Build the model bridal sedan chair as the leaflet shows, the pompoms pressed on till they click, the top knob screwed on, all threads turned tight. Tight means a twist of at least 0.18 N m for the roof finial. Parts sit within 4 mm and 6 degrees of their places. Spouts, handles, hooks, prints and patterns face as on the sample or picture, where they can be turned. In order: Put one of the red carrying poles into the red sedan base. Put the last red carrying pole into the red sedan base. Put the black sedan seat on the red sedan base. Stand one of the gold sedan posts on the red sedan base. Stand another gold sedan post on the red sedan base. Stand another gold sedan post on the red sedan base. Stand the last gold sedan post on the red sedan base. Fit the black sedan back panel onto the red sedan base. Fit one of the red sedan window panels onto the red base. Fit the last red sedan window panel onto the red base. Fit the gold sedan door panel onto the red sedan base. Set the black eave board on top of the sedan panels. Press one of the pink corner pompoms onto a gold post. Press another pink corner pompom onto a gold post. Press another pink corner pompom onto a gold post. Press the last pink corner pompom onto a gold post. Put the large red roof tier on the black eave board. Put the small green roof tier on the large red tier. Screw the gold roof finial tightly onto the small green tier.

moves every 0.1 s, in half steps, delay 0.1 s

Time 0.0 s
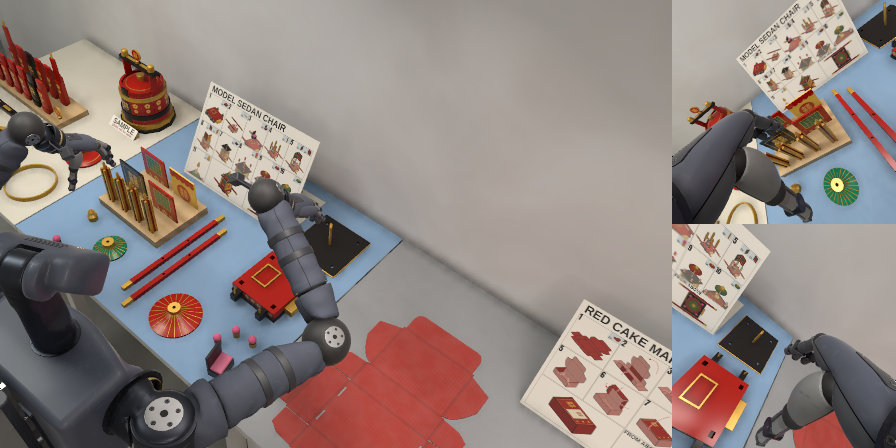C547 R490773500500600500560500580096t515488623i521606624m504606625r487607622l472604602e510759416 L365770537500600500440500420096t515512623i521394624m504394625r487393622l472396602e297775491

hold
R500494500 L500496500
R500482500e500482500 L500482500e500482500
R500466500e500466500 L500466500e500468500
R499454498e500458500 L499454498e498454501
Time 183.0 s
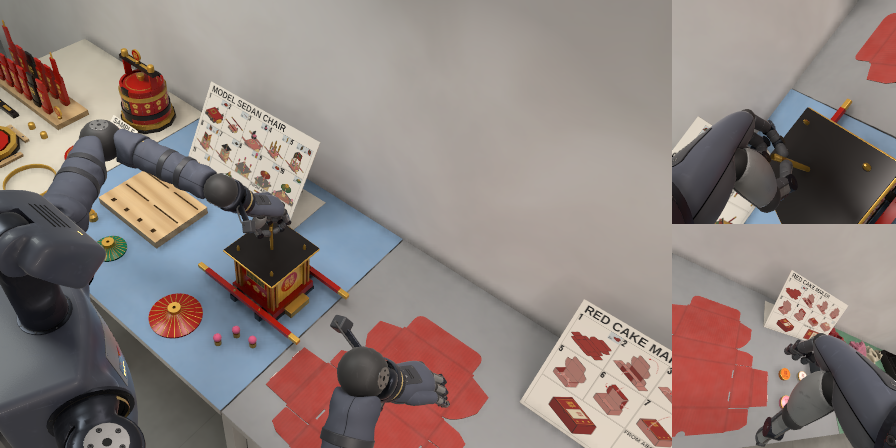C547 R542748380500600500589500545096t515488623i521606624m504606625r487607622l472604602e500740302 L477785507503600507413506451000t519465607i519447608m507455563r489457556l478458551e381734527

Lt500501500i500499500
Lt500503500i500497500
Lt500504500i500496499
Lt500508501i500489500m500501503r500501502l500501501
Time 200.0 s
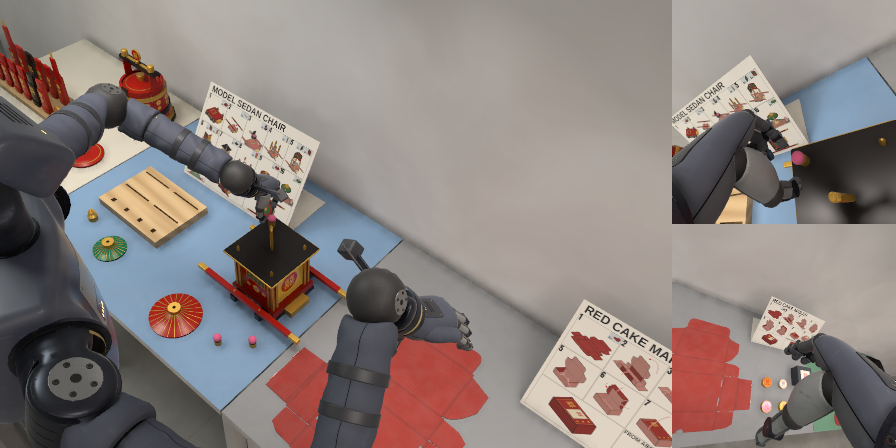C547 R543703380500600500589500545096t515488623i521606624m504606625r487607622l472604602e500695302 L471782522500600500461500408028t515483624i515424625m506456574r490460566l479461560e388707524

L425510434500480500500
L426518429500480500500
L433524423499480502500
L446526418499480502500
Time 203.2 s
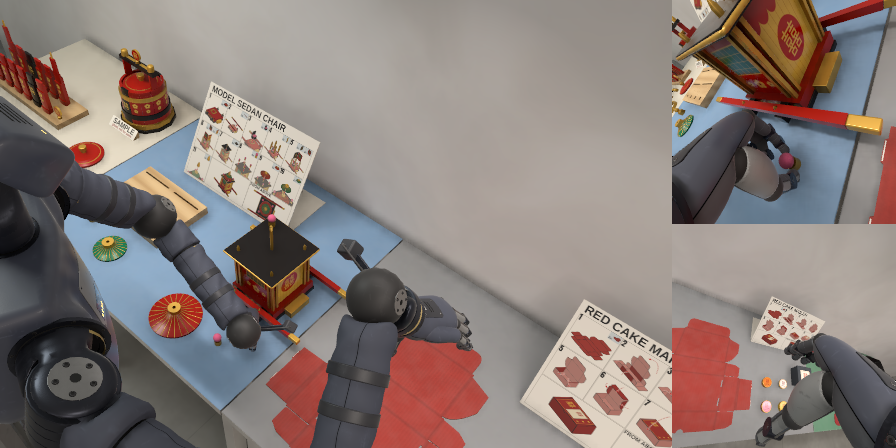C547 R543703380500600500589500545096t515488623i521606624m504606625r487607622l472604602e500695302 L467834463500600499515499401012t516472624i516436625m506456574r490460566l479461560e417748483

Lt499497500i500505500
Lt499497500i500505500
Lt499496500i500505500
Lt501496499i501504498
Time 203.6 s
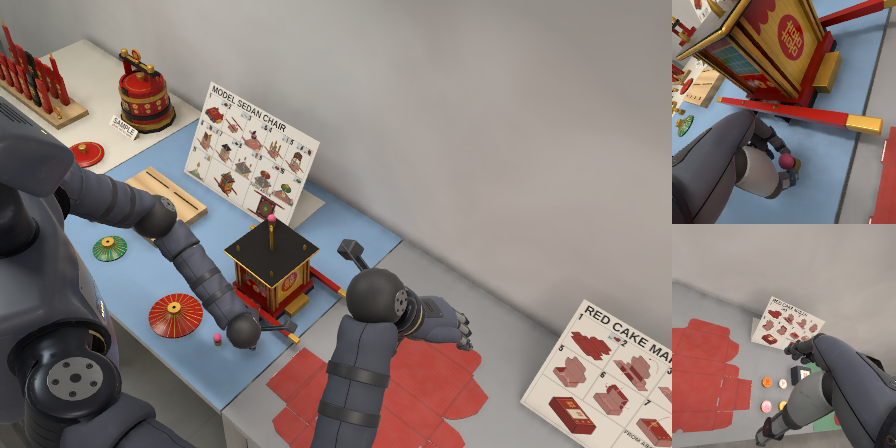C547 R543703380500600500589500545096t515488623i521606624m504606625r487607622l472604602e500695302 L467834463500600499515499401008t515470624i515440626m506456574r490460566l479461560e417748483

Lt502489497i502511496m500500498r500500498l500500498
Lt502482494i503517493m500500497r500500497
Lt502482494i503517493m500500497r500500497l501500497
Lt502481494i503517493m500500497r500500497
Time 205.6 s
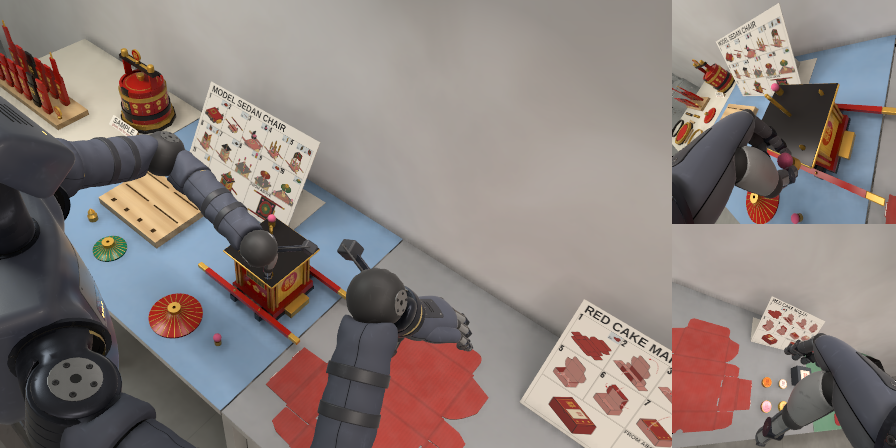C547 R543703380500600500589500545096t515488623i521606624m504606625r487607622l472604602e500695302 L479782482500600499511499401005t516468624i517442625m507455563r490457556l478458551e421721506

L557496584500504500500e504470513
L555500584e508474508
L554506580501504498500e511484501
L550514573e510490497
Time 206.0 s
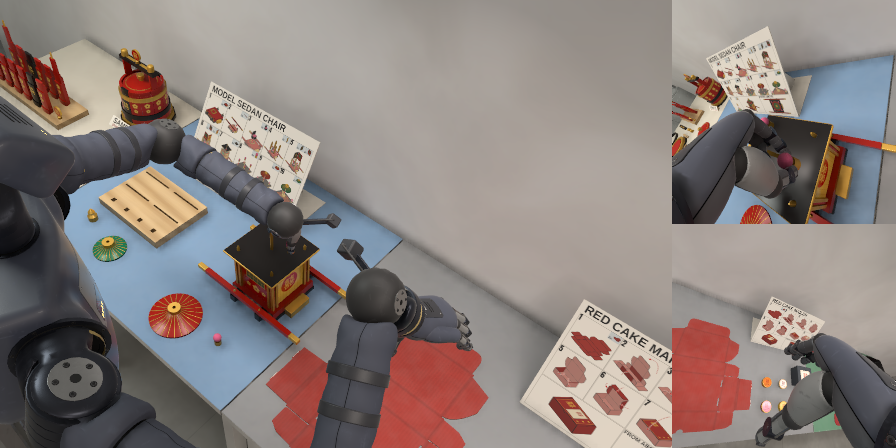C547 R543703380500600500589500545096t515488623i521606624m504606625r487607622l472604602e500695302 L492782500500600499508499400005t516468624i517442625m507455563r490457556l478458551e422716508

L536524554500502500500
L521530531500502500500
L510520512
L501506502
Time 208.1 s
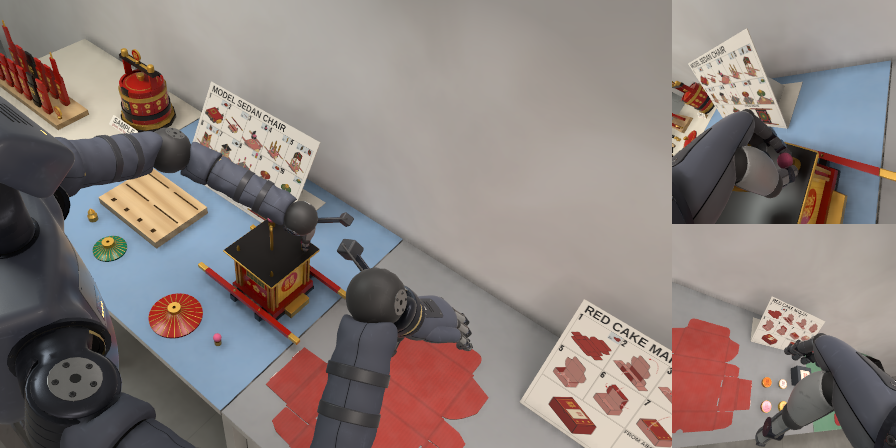C547 R542703380500600500589500545096t515488623i521606624m504606625r487607622l472604602e500695302 L497793508501600500507500400004t516467624i516443625m507455562r490457556l478458551e425720504

L501500502
hold
hold
hold
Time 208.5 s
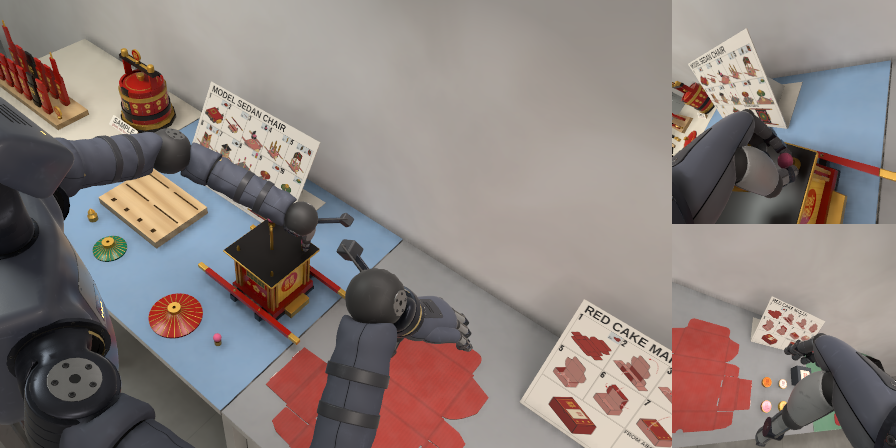C547 R543703380500600500589500545096t515488623i521606624m504606625r487607622l472604602e500695302 L497793508500600500507500400004t516467624i516443625m507455562r490457556l478458551e425720504

hold
hold
L499500498t504475490i505524489
Lt502489497i502510497
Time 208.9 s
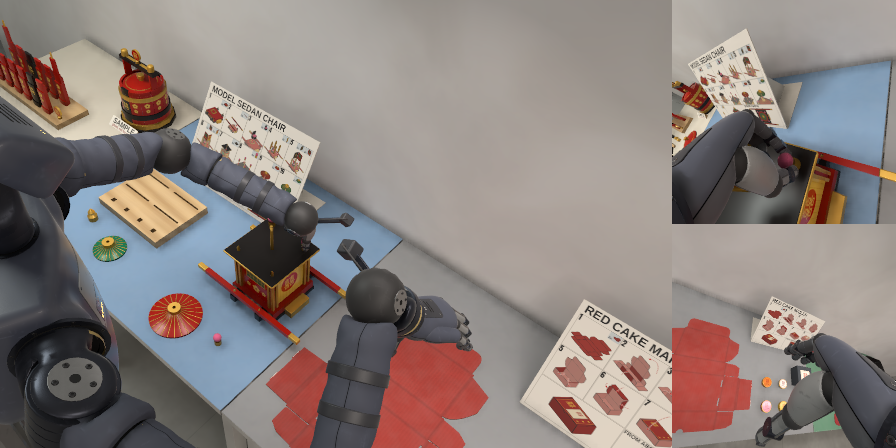C547 R543703380500600500589500545096t515488623i521606624m504606625r487607622l472604602e500695302 L497793508500600500507500400004t516467624i516443625m507455562r490457556l478458551e425720504

Lt500501500i500499500
Lt500502500i500498500
Lt500503500i500498500
L498500501t500503500i499497500
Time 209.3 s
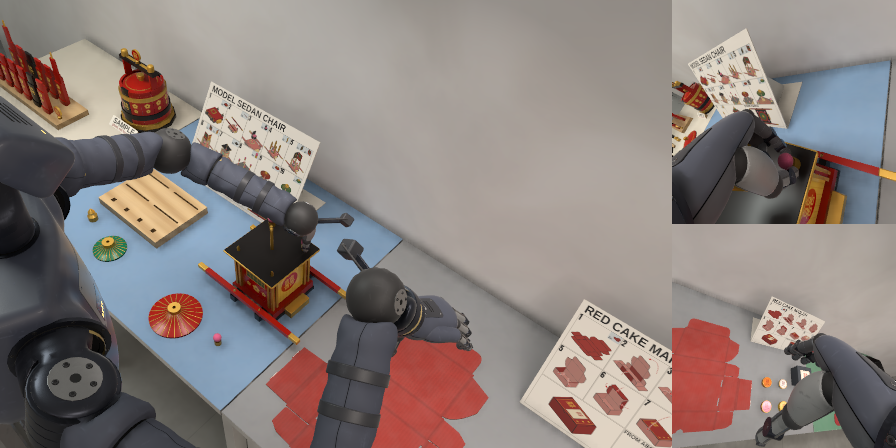C547 R543703380500600500589500545096t515488623i521606624m504606625r487607622l472604602e500695302 L497793508500600500507500400008t516470624i516440625m507455562r490457556l478458551e425720504

Lt500509500i499488500m500502503r500502503l500501503
Lt499507500m500501504r500501503
Lm500501507r500502506l501502506
Li500498500m500500506r500501504
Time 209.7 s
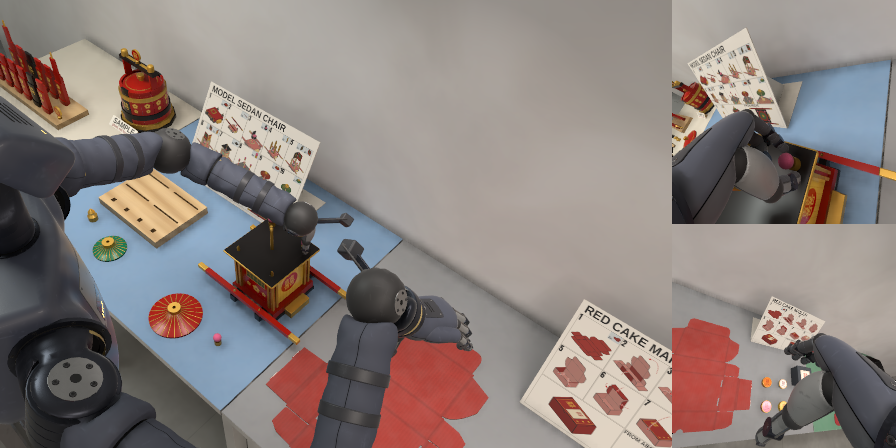C547 R543703380500600500589500545096t515488623i521606624m504606625r487607622l472604602e500695302 L497793508500600499507499400020t515478624i515429626m507456566r490458559l478459554e424720504

Lm500500506r500500503l500500503
Lm499500504r500500502l500500502
Lr500500502
Lm500500502r500500502
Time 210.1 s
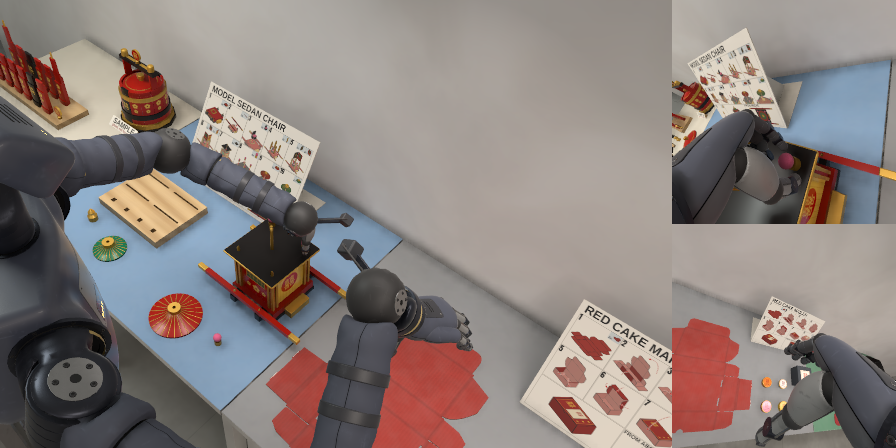C547 R543703380500600500589500545096t515488623i521606624m504606625r487607622l472604602e500695302 L497793508500600499507499400022t515479624i515428626m506457574r490459565l478461559e424720504

Lm500500501r500500502l500500501
Lr500501501
Lr500501501
L500498500t500502500i500498500
L500482500t500505500i500495500
L500462500
L498442501500498500500
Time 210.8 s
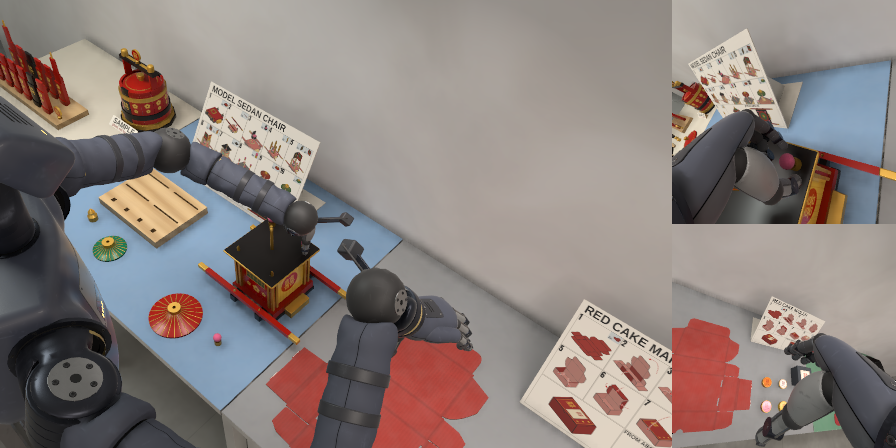C547 R543703380500600500589500545096t515488623i521606624m504606625r487607622l472604602e500695302 L497790508500600500507500400026t515482624i515425626m506457574r490460566l478461559e424719505

L496428501500496500500
L484416502500492500500e492464523
L470410504500488500500e481458530
L443424512500484500500
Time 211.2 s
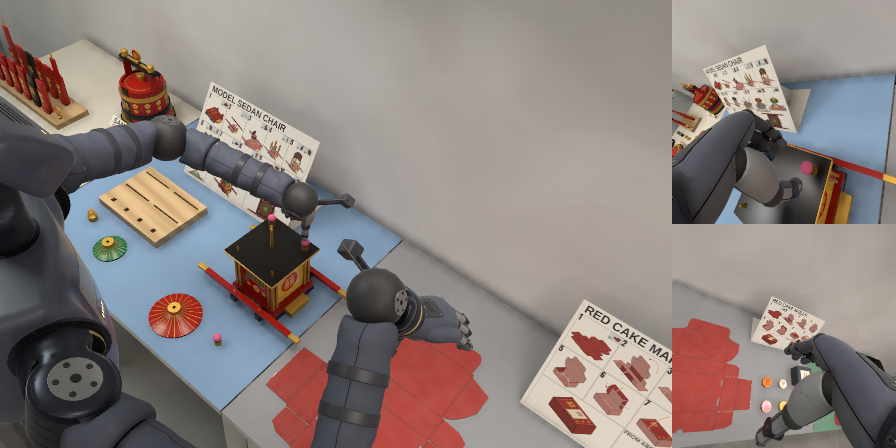C547 R543703380500600500589500545096t515488623i521606624m504606625r487607622l472604602e500695302 L495774508501600500512500401029t515483624i515423626m506457574r490460566l478461559e421711510

L418450517499480502500
L402482519499478502500
L396510521500476500500e429486536
L396528521500476500500e428484533
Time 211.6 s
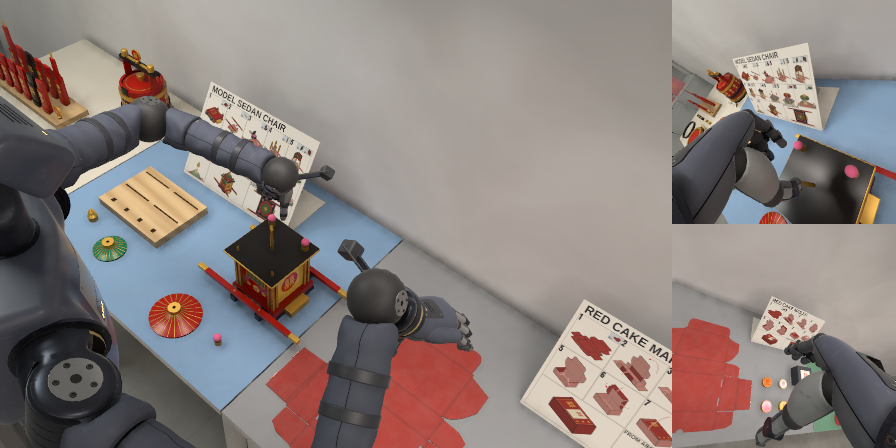C547 R543703380500600500589500545096t515488623i521606624m504606625r487607622l472604602e500695302 L477765512501600500526500403029t515483624i515423626m506457574r490460566l478461559e407708519

L399534518501476502500
L399538516499478502500
L399536518498478501500
L400536520500478500500
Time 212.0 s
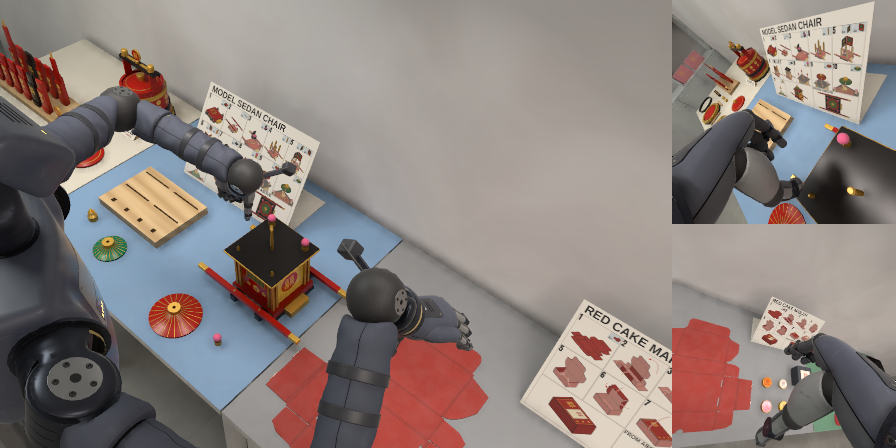C547 R543703380500600500589500545096t515488623i521606624m504606625r487607622l472604602e500695302 L454772516501600500543499409029t515483624i515423626m506457574r490460566l478461559e390708523

L400538520501478502500
L400538520501476502500
L401536517500476500500
L401536517500478500500
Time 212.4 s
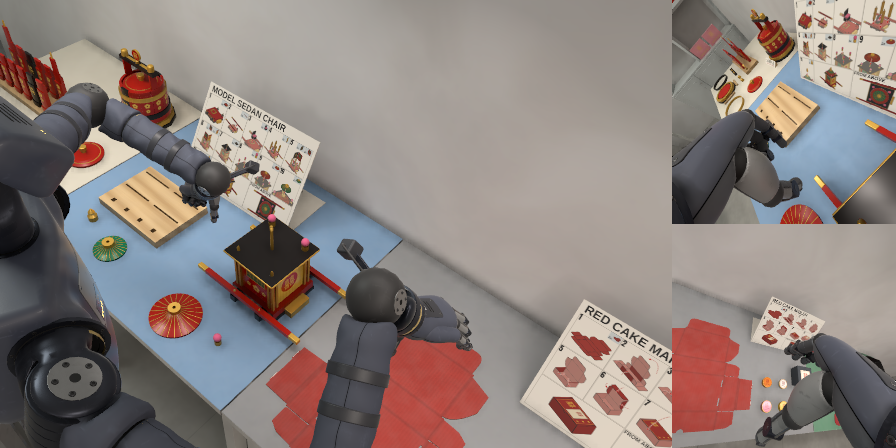C547 R543703380500600500589500545096t515488623i521606624m504606625r487607622l472604602e500695302 L432781520501600500558500419029t515483624i515423626m506457574r490460566l478461559e373707524

L402536519499478502500
L400534520498478501500
L399534518500478500500
L401536517500478500500
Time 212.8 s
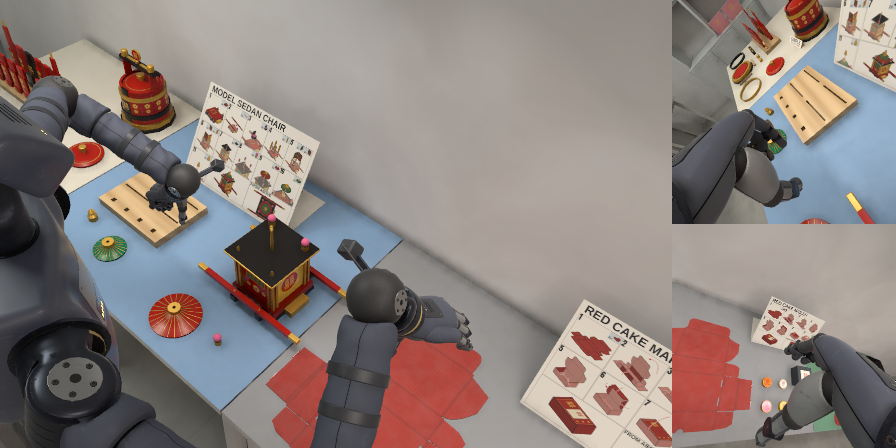C547 R543703380500600500589500545096t515488623i521606624m504606625r487607622l472604602e500695302 L410789524501600500571499429029t515483624i515423626m506457574r490460566l478461559e359702523

L402536519500478500500
L402536519501478502500
L399536518501478502500
L401534517500478500500
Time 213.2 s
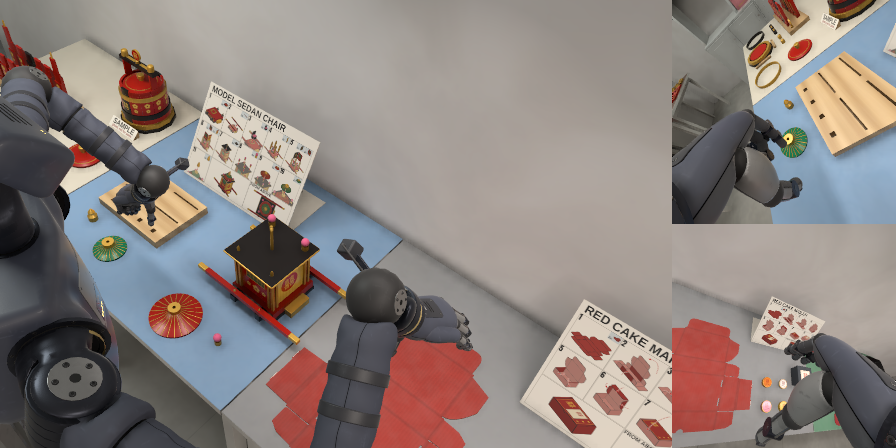C547 R543703380500600500589500545096t515488623i521606624m504606625r487607622l472604602e500695302 L388797528500600500582500442029t515483624i515423626m506457574r490460566l478461559e349696521

L400534520500478500500
L402536519500478500500
L401536517500478500500
L401534517500478500500
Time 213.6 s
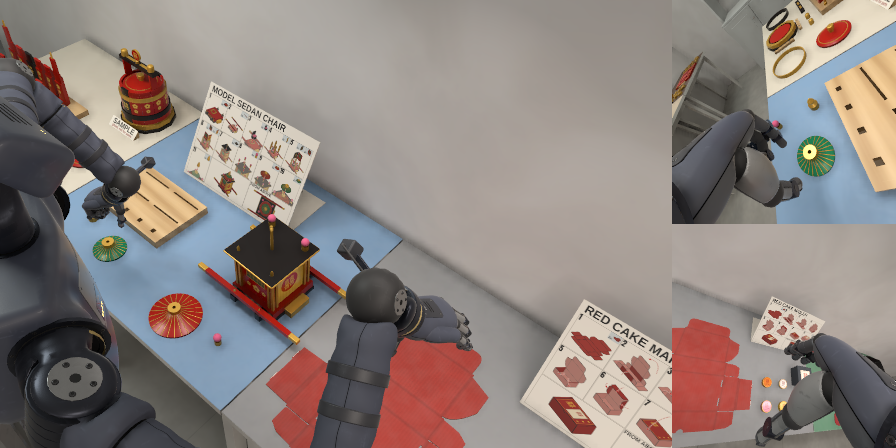C547 R543703380500600500589500545096t515488623i521606624m504606625r487607622l472604602e500695302 L366805532501600501590500457029t515483624i515423626m506457574r490460566l478461559e344691519

L401534517498478501500
L402536519498478501500
L402536519500478500500
L403540517501478502500
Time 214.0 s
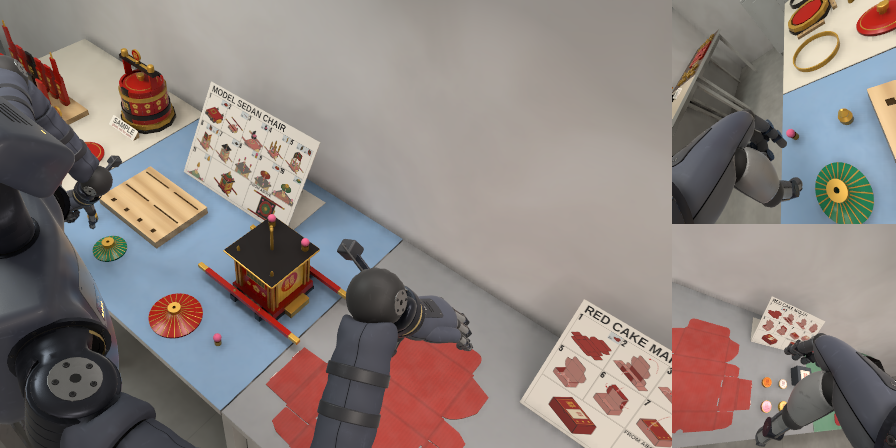C547 R543703380500600500589500545096t515488623i521606624m504606625r487607622l472604602e500695302 L344813536501600500596499473029t515483624i515423626m506457574r490460566l478461559e343691519

L409544517501478502500
L433544513500484500500
L458542508500490500500
L482528503
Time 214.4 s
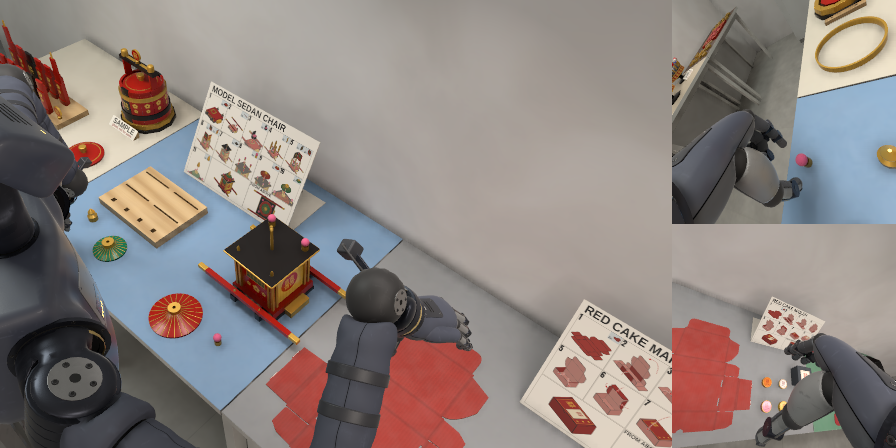C547 R542703380500600500589500545096t515488623i521606624m504606625r487607622l472604602e500695302 L327823539501600500599499487029t515483624i515423626m506457574r490460566l478461559e345699519

L496510499501498502500
hold
hold
L502512499t500497500i500503500
